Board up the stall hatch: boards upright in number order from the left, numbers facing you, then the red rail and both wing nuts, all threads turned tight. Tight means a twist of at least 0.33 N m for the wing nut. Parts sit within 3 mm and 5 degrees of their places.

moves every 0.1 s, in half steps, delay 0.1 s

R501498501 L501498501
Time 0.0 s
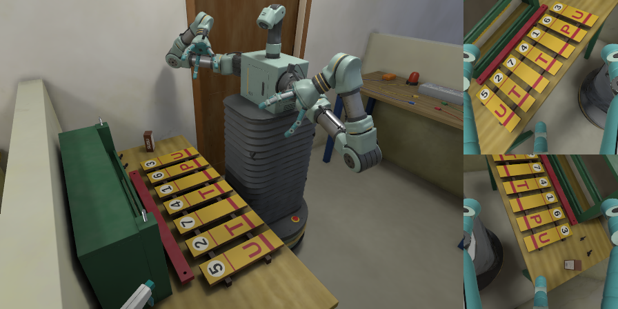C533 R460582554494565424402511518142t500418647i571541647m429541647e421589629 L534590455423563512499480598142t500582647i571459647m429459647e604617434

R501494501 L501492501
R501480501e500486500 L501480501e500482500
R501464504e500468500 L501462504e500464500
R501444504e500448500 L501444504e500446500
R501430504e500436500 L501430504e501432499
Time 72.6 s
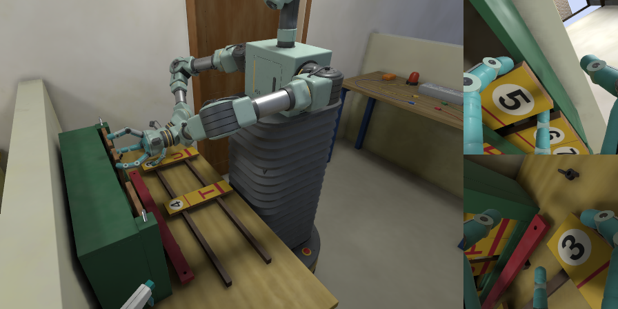C533 R401666505431557456548582531102t500441647i551530647m448529647e435593590 L408616431415503448497400499086t500559647i542480649m457480649e493577413

L506496502t500504500i503498500m497498500
L508496503t500505500i503497500m497497500
L516496508i511491498m492493499
L526498515501500498500t500499500i508492498
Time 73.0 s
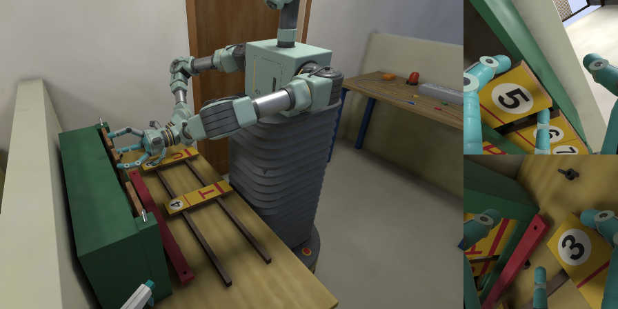C533 R401665505431557456548582531102t500441647i551530647m448529647e435593590 L408615431415503448497400499095t500564647i546477649m453477649e493577413

L537498520503500495500t500496500i505495498m496495498
L544498524507498490500t500495500i500498499
L552494529513498480500m500498499
L556494534517496473500
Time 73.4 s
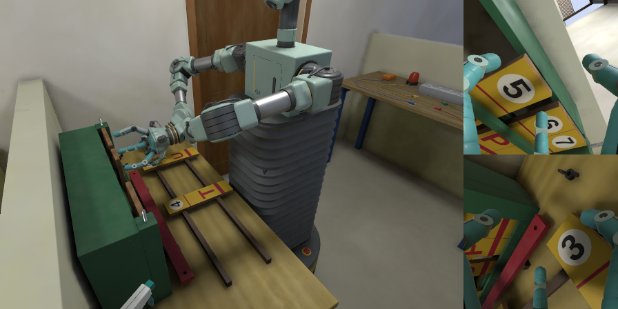C533 R401665505431557456548582531102t500441647i551530647m448529647e435593590 L413616434415507448494400497103t500560647i552470647m449472647e495578411

L553492532519498472500
L547496526516498475500
L541512515513498480500
L539536506512498482500e507508490
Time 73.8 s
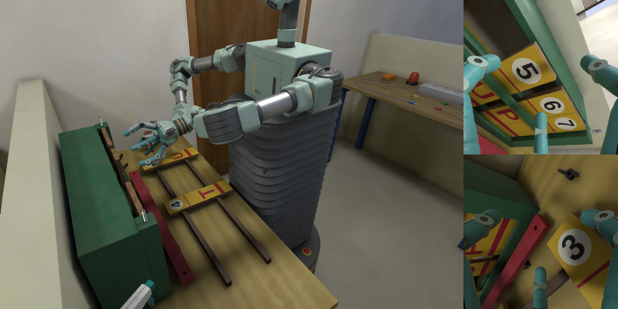C533 R401665505431557456548582531102t500441647i551530647m448529647e435593590 L421616439418525448479403487103t500559647i552470647m448471647e496578409

L546566499512500482500
L555590496514500478500
L562608493515500477500
L564618494515500477500
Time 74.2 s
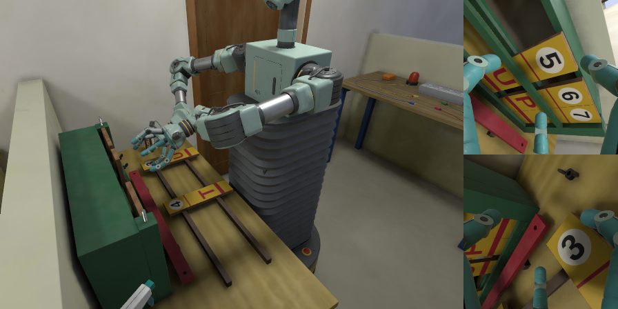C533 R401666505431557456548582531102t500441647i551530647m448529647e435593590 L427625440421535450470406481103t500559647i552470647m448471647e497581407

L561622494514500478500
L558624495513500480500e522556493
L553624496512500482500
L548620496508500484500
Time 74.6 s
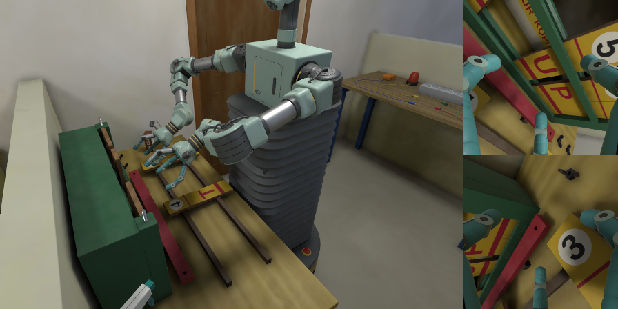C533 R401665505431557456548582531102t500441647i551530647m448529647e435593590 L437645439426549453459413474103t500559647i552470647m448471647e501591404

L538602496508500488500
L528578497505500492500
L516544498
L510522499
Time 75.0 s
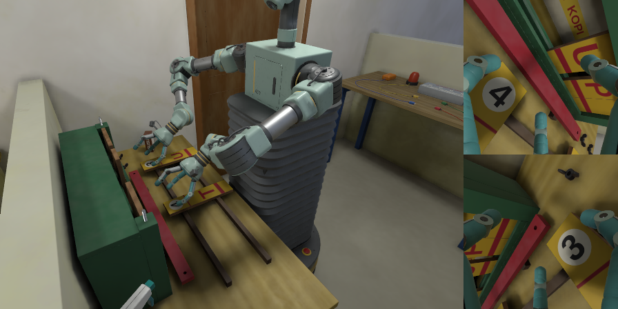C533 R401665505431557456548582531102t500441647i551530647m448529647e435593590 L443662438430556456453417470103t500559647i552470647m448471647e504599405

hold
hold
hold
hold
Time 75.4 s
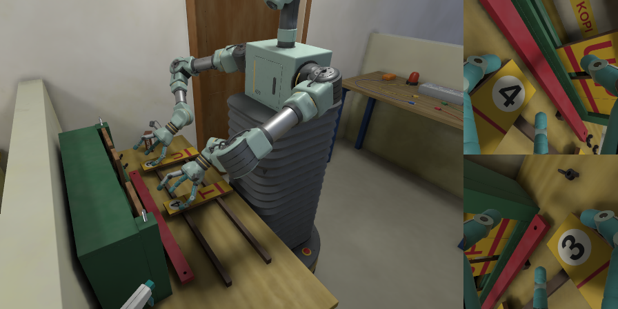C533 R401665505431557456548582531102t500441647i551530647m448529647e435593590 L444666438431557456452418469103t500559647i552470647m448471647e505601405

L499510497
L493524496
L490536493500502500500
L488542492
L489540491
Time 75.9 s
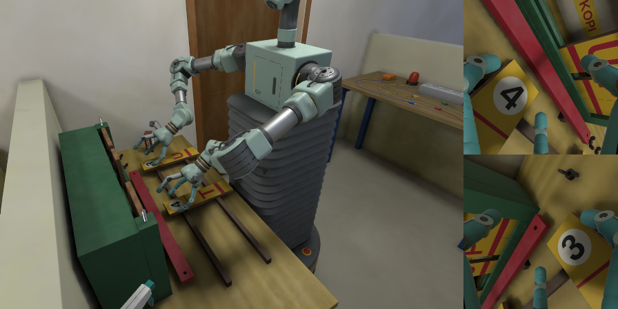C533 R401665505431557456548582531102t500441647i551530647m448529647e435593590 L443670437431557456452418470103t500559647i552470647m448471647e505603406

L491536492
L496524495
hold
hold
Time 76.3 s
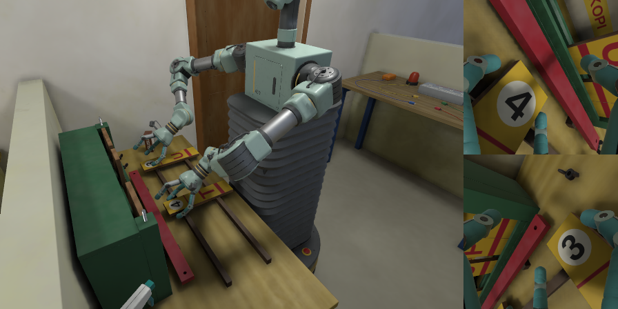C533 R401665505431557456548582531102t500441647i551530647m448529647e435593590 L441675436430557456451418470103t500559647i552470647m448471647e505605407

hold
hold
Li481511500m519510500
Li482510501m517510501
Li483510500m516509500
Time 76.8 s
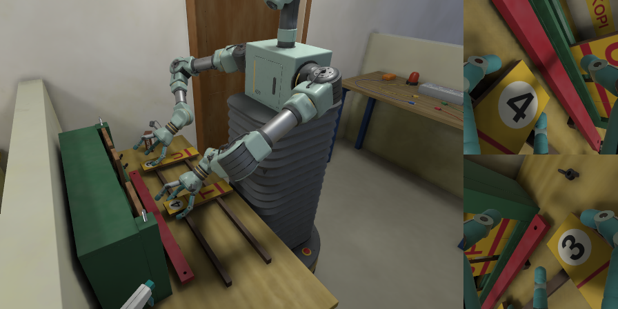C533 R401665505431557456548582531102t500441647i551530647m448529647e435593590 L441676436430557457451418470090t500559647i543475648m457475647e505605407

Li482509499m517509499
Li481507498m518507498
Lm518505498
Li482503497m518503498
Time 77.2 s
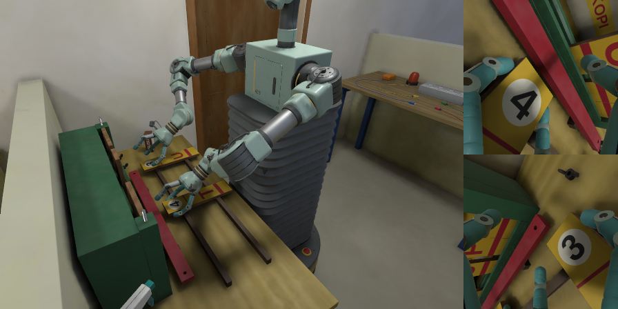C533 R401665505431557456548582531102t500441647i551530647m448529647e435593590 L441676436430557457451418470085t500559647i541481649m457480648e505605407

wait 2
L503474499501500498500e493478496
L504446501e492462487
L506406502502500497500e489436476
L509380504503500495500e491422470
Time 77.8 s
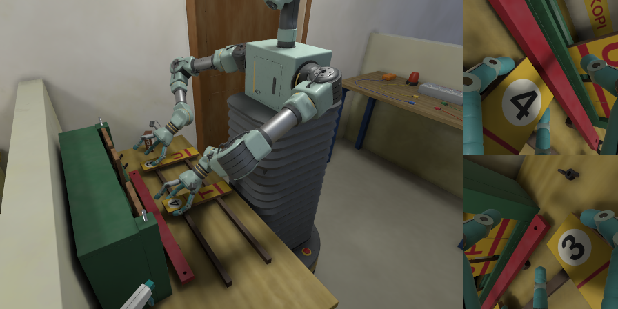C533 R401665505431557456548582531102t500441647i551530647m448529647e435593590 L441673436431558457451418470085t500559647i541481649m457480648e505603406

L516360508504500493500e492410468
L523350513504500493500e491402473
L533350519505500492500e491398480
L541352525504500491500e489392488
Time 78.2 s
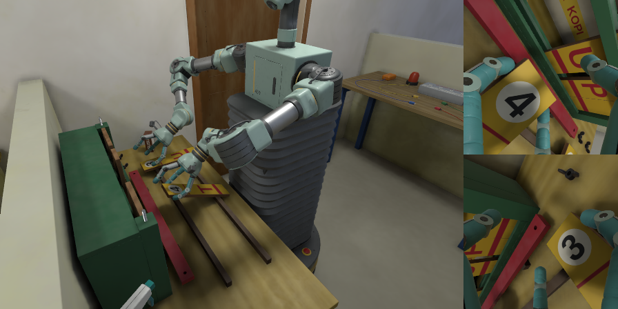C533 R401665505431557456548582531102t500441647i551530647m448529647e435593590 L443650438433561458448421468085t500559647i541481648m457480648e503585401

L548356529504500491500e487382498
L551358531503500492500
L541354525502500497500
L527354513499500502500
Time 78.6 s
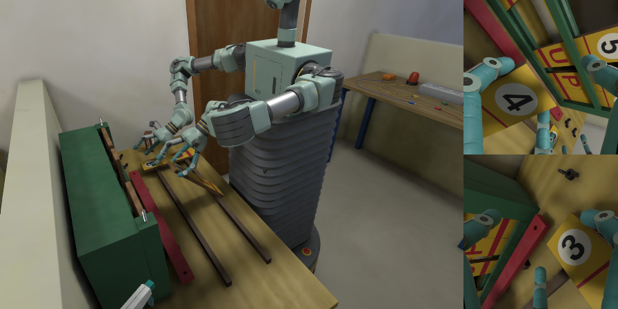C533 R401665505431557456548582531102t500441647i551530647m448529647e435593589 L450631442436565460445424466085t500559647i541481648m457480648e501571400

L504356491492500512500
R501496498 L482362469487498520500e529412488
L462372449480498530500e535446475
L450382434479498536500e539476466
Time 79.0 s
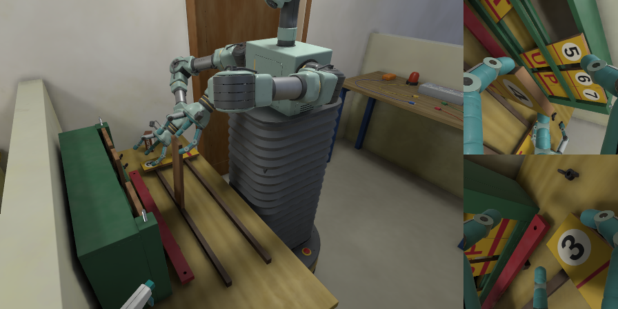C533 R401666505431557456548582531102t500441647i551530647m448529647e435593589 L451608442433561458448421468085t500559647i541481648m457480648e503551401

L445386426475500541500
L442388424474500543500
L441390421472498544500
L439392422472498544500
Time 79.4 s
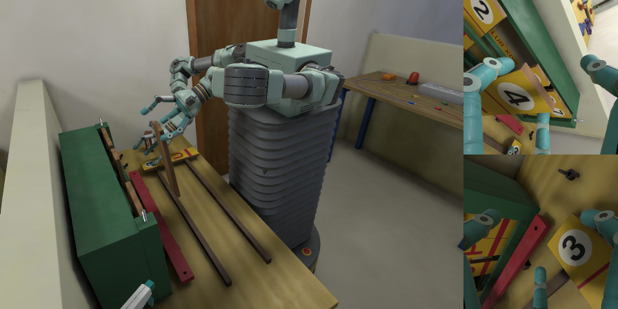C533 R401665505431557456548582531102t500441647i551530647m448529647e435593589 L442590431422541452466409478085t500559647i541481649m457479649e509547395

L435406424473498542500
L429424425473500542500
L422450430475500539500
L418472435477500535500e493522500
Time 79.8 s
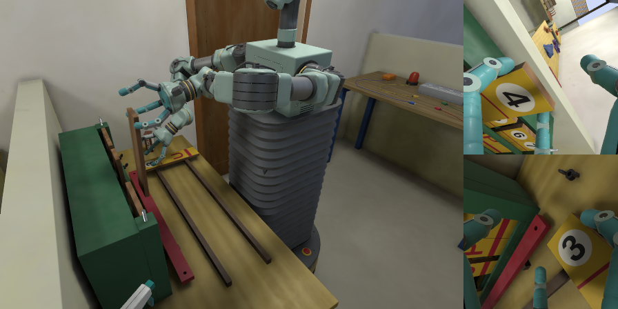C533 R401665505431557456548582531102t500441647i551530647m448529647e435593590 L429573417416511446490401494085t500559647i541481649m457479649e514550390

L428486449483502527500
L446494462488502518500
L463498476
L473500483
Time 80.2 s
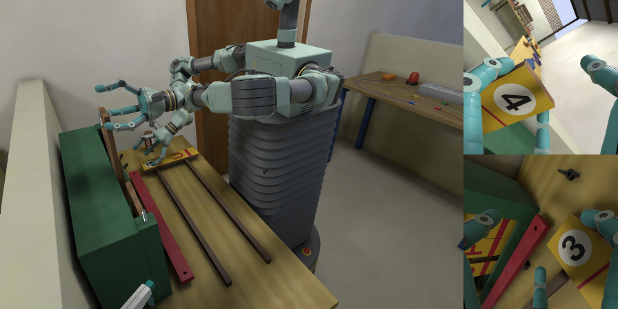C533 R401666505431557456548582531102t500441647i551530647m448529647e435593590 L418570409416495446504400503085t500559647i541480649m457479649e513552391

L478502483
L479502484
L486500489
hold
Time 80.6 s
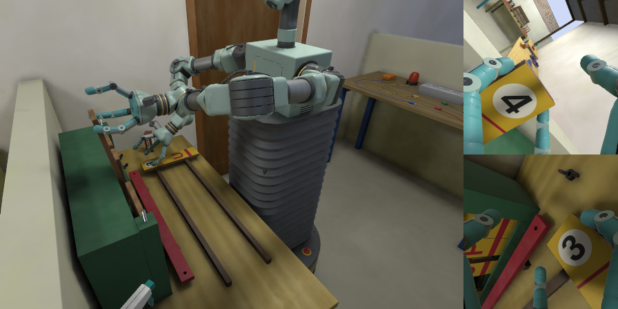C533 R401665505431557456548582531102t500441647i551530647m448529647e435593590 L414571406416493446505400504085t500559647i541480649m457479649e512552392

hold
hold
hold
L509510501494500513500
L514524504490502522500
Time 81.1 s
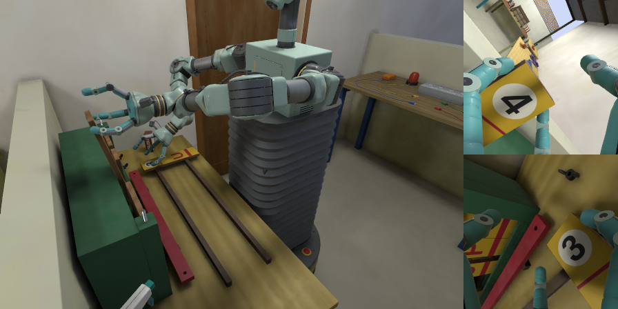C533 R401665505431557456548582531102t500441647i551530647m448529647e435593590 L412571405416493447505400504086t500559647i541480649m457479649e512552392

L519538508489502524500
R503498499 L524538511
L536540518e498546496
L546544525
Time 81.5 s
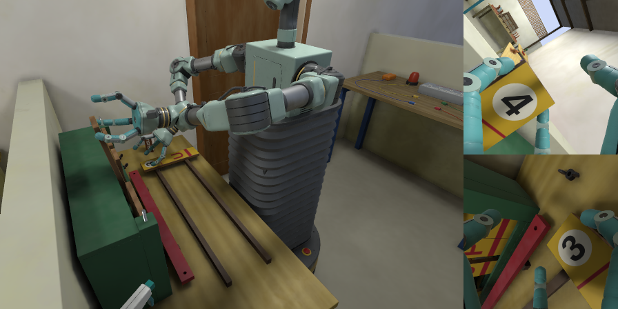C533 R401666505431557456548582531102t500441647i551530647m448529647e435593590 L415577407417482448516402509085t500559647i541481648m457479649e511561391

L543562526502500497500
L533582519508500488500
L518602509512500482500e495548504
L508612503514500478500
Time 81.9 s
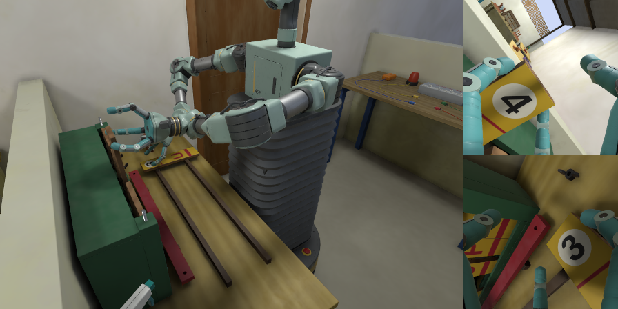C533 R401666505431557456548582531102t500441647i551530647m448529647e435593590 L421590410416487448512401506085t500559647i541481648m457479649e511571390

L503614499515500477500
L501606498514500478500
L503586499510500485500
L503568499505500492500e493526510
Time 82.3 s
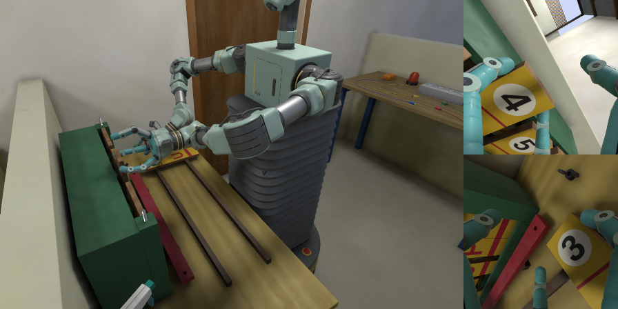C533 R401666505431557456548582531102t500441647i551530647m448529647e435594590 L421606410415500447501400499085t500559647i541481648m457479649e510576391

L504550501
L503540499
L504526501501500498500
L503514499
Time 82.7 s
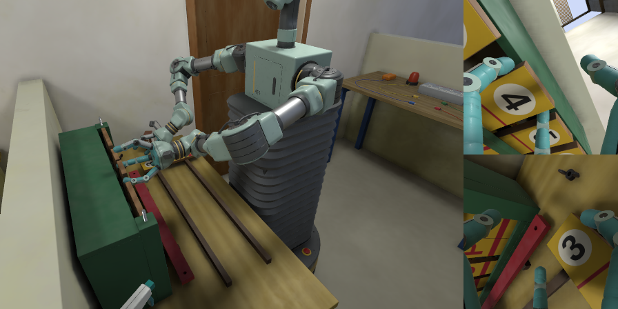C533 R401666505431557456548582531102t500441647i551530647m448529647e435593590 L421616410415503447498400498085t500559647i541481648m457479649e510582393

hold
hold
hold
R498510499 L504498501i491501499m509502499
R493524496 Li500499500m500499500
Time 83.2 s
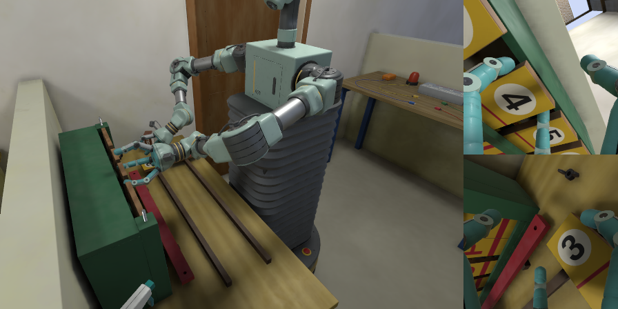C533 R401666505431557456548582531102t500441647i551530647m448529647e435593590 L421616410415503447498400497085t500559647i541481648m457480648e509582393

R490536493 L506496502t500502500i501499500m499499500
R489542491 Lt500503500i502498500m498498500
R491542492 Lt500505500i503498500m498498500
R492538495 L507496500t500506499i509493499m492493499
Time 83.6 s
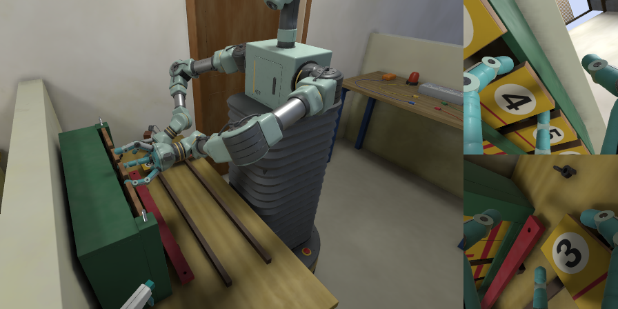C533 R399672504431557456548582531102t500441647i551530647m448529647e435596587 L421616411415503447498400497090t500562647i543480648m454479648e510582393

R496524495 L515498507t500501500i510492499m492491499
L526498515t500497500i507493499m495493498
R501500498 L536498521502500497500t500494500i502496499m498496498
L545496527507500490500i500498499m499497498
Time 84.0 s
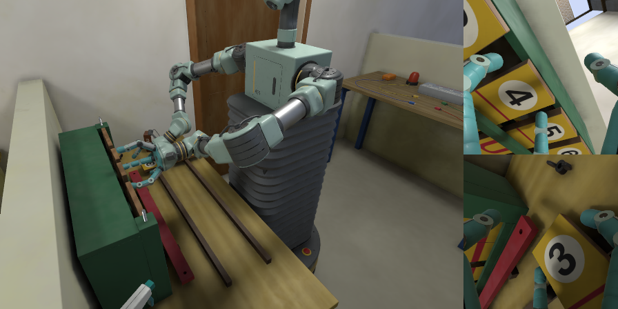C533 R398676504431557456548582531102t500441647i551530647m448529647e435599585 L423616412415504447497400497105t500563647i552472647m448471647e510583392

L551494531511500479500m501500500
L556494534517498470500e510488488
L553492532517498470500
L545492527515498474500
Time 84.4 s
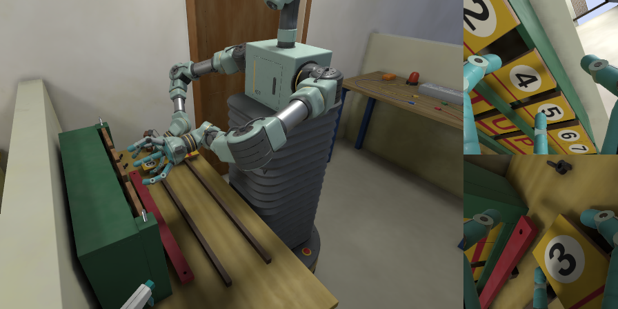C533 R398676504431557456548582531102t500441647i551530647m448529647e435599585 L431616417417517447486401491103t500559646i551471647m448470647e512584390

L531494518
L518496509505500492500
hold
hold
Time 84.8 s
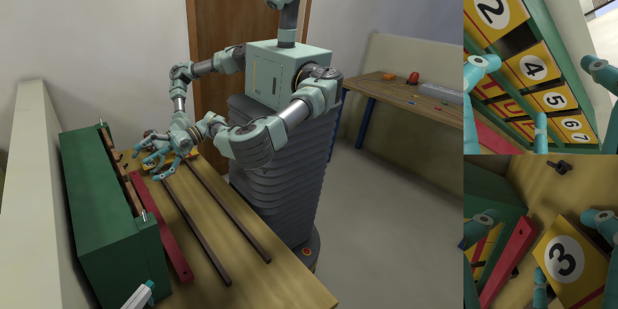C533 R398676504431557456548582531102t500441647i551530647m448529647e435599585 L435616420419527448477404485103t500559646i551471647m449470647e513582390

hold
Ri491495500m509495500
Ri483490501m518491501
Ri484490501m517491501
Ri485491500m515492500
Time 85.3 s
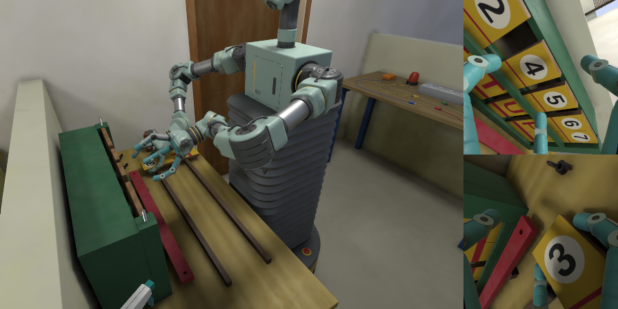C533 R398676504431557456548582531089t500441647i543524647m457524647e435599585 L435616420419527448477404485103t500559646i551471647m449470647e513582389

Ri482491498m518492498
Ri482494498m518494498
Ri483496498m518496498
Rm518498498
hold
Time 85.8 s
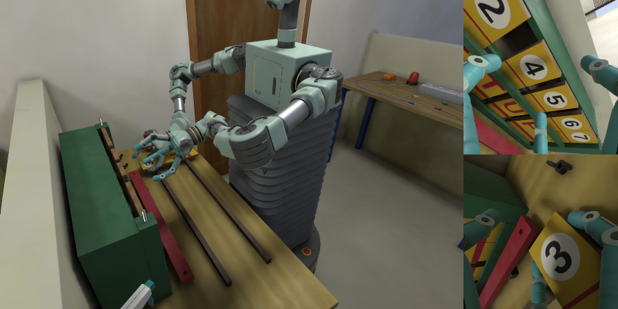C533 R398676504431557456548582531085t500441647i542520648m458519648e435599585 L435616420419527448477404485103t500559646i551471647m449470647e513582389

hold
R504474501501500498500 L506520499499508502500
R504446501502500497500 L509546497498516503500
R506408502 L514584493498528506500
R509382504505500496500e495428530 L518612490498538506500e537516472
R515364507505500496500e497416538 L521630490498546506500
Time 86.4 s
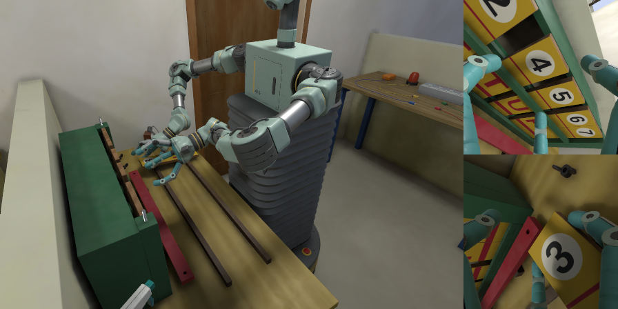C533 R398670504432558456550581531085t500441647i542520648m459520648e434595587 L436622419415526454477403487103t500559646i551471647m449470647e516584388

R521356511504500493500 L523638491497550508500e552546474
R528356519505500492500 L523642491497552508500e566572476
R538358522505500492500 L523644491497552508500e577594481
R545360527505500492500 L514640490497550508500e572598492
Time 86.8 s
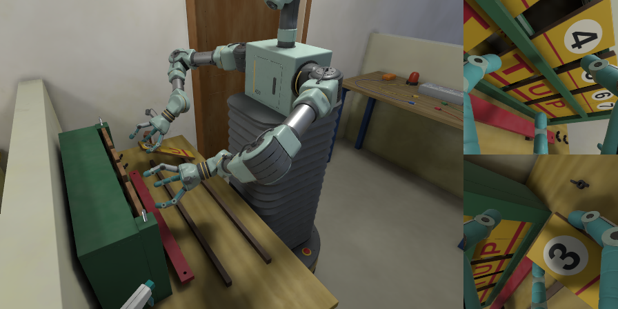C533 R401649505434562457552579533085t500441647i543520648m459520648e435582594 L438644418405521476479402494103t500559646i551471647m449470647e524590384

R546362528505500492500 L503630488497546508500e558594507
R528360516 L474596481498534503500e521568519
R507358500503500499500 L447556475499520502500e486536525
R495362471498500506500 L435522475
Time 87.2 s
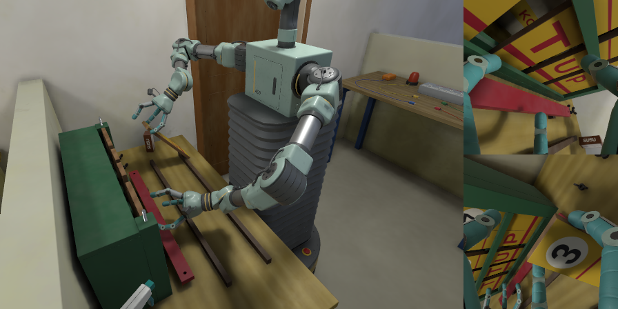C533 R407624510437566459556575535085t500441647i543520648m459520648e439569602 L437666416402517502483401500103t500559646i551471647m449470647e533606384

R493370445492500512500 L440504475500504500500
R503388414489500517500 L455498488
R516404391487500520500 L471496500
R528418380487500520500 L480496516
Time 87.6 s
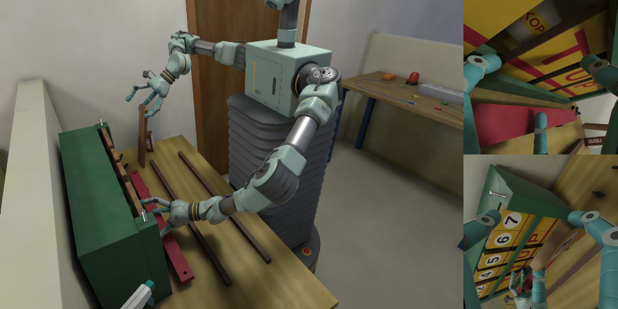C533 R406605501433560457551580532085t500441647i543520648m459520649e433562592 L428668413402517504483401501103t500559646i551471647m449470647e528607387

R536422378486500522500 L484496521
R544426381486500522500 L485496523
R553426386485500523500 L485496526
R563426393485500523500 L484496528i498500500
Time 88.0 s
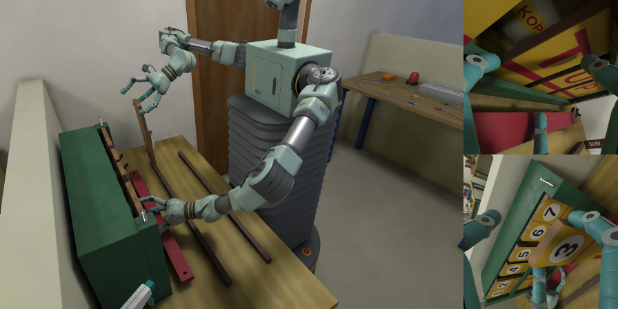C533 R410594484427550453543586527085t500441647i543520648m459521649e427557575 L425668416402517504483402501104t500559646i553470646m449470647e526607389

R568428399485500523500 L483496530i495500501
R568428399485500523500 L482496531
R563428396485500523500 L483496530i492501501
R553430389485500523500 L490496522i493501501
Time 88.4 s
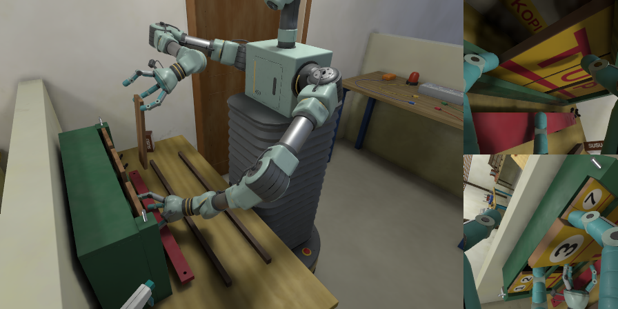C533 R420583466422537450531593520085t500441647i543520648m459521649e424548551 L423668419402518504482402501105t500559646i555470646m449470647e524608391

R546434382485500523500 Li491501501
R536442375484500525500
R532452370484500525500 Li492501501
R528466365484500525500
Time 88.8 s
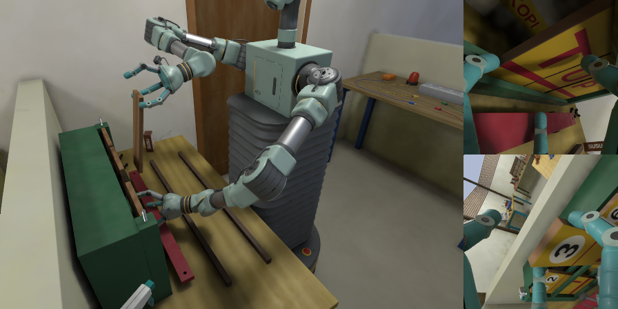C533 R427571445417520448517598511085t500441647i543520648m459521649e430541522 L421668422402517504483402501103t500559646i552470646m449470647e522609392

R525478363484500525500e545522376
R520486363484500525500e548530383 Li495502500
R517492368484498525500e552530391
R514496390486498522500e545530412
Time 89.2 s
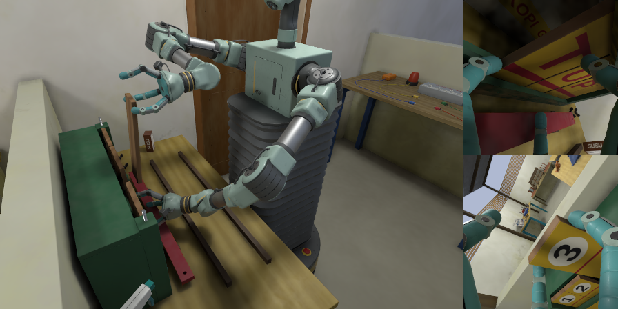C533 R430567425415506447506600503085t500441647i543520648m459521649e436544507 L421668422402517504483402501102t500559646i549470647m449470647e522609392

R511498417488498518500e539522432 Li497501500
R507498452 Li498501500
Li500501500
hold
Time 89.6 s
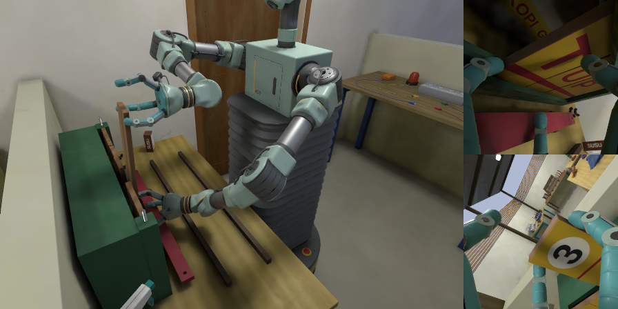C533 R432567409416494447495600497086t500441647i543520648m459521649e443548495 L421668422402517504483401501100t500559646i547471647m449470647e522609393

R501498503 Li501500500
Li502500500
Li502499500
Li502499500
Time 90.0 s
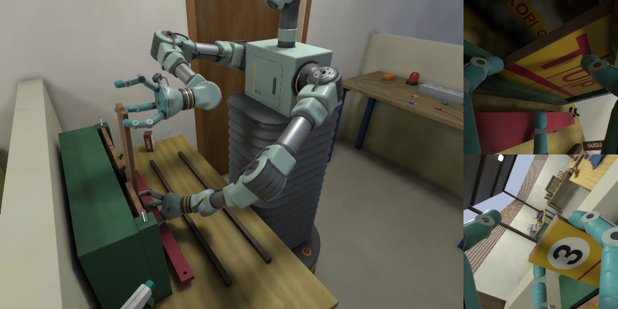C533 R432567408416493446494600496086t500441647i543520648m459521649e443548494 L421668422402517504483401501101t500559646i548471647m449470647e522609393

Li502499500
R500496507 L499496504
hold
R500496507
hold
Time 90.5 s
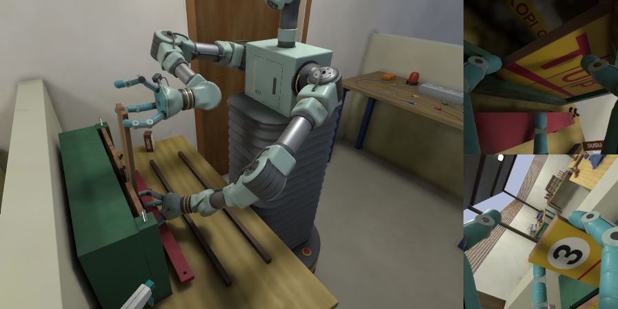C533 R432567408416493446494600496086t500441647i543520648m459521649e443548494 L421668422402517504483401501102t500559646i551470647m449470647e522609393

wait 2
L501496503
R501500503 L499496504
R491508499498498499500
R481520492497496498500
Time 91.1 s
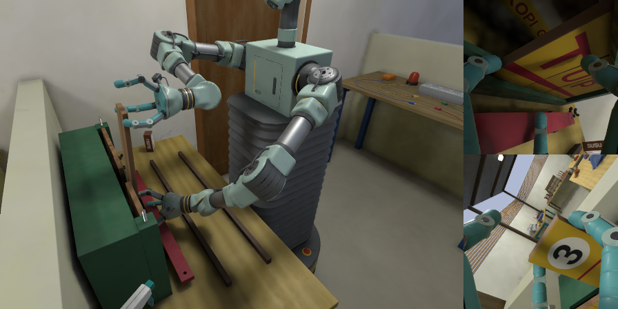C533 R431567408416493446495600496085t500441647i543520648m459521649e443548494 L421668423402517504483401501102t500559646i551470647m449470647e522609393

R467520485 L504496501
R459516478497496501500 L510496499
R454506475 L526496507e507498493
R455500473 L541494517
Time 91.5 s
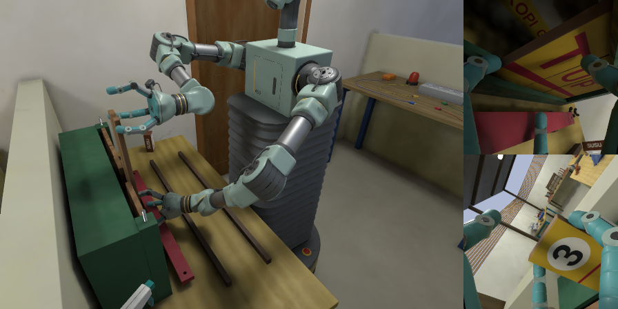C533 R425571405417493445495600494085t500441647i543520648m459521649e442549495 L422668422402517504483402501102t500559646i551470647m449470647e523609392

R459498475 L557488525505496503500
R464498479 L563476524513492506500
R468498484 L553464513522488510500
R471498486 L536450500530484512500
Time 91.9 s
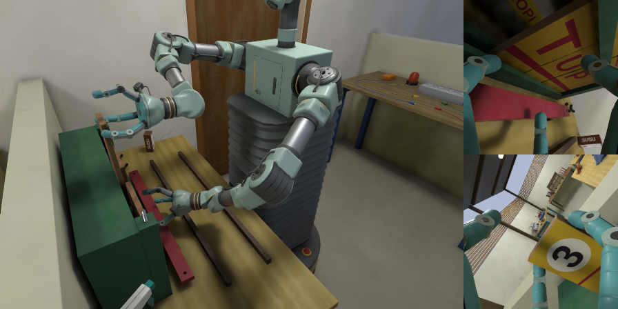C533 R420571401417493444495600495085t500441647i543519648m459521648e443549494 L431665426401515502485401495102t500559646i551470647m449470647e529610389

R473500490498500499500 L519444489536482514500
L514442483538482515500e529510488
Rm506498499 L514440483537480517500
Ri495498499m506498499 L517440485537480517500
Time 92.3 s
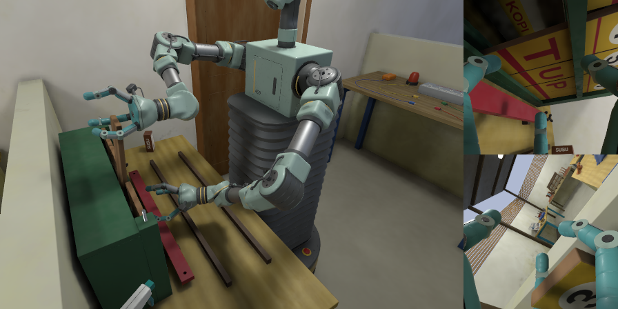C533 R416571399417493444495600494065t500441647i527516646m474517647e443549494 L434658423400508495493403476102t500559646i551470647m449470647e533612387

R504496505i493497498m508497498 L514440485535480516500
Ri491497498m509497498 L513442484533482515500
R501496503i491497498m509497498 L509452489530486512500
Rm507499499 L508464491522488510500
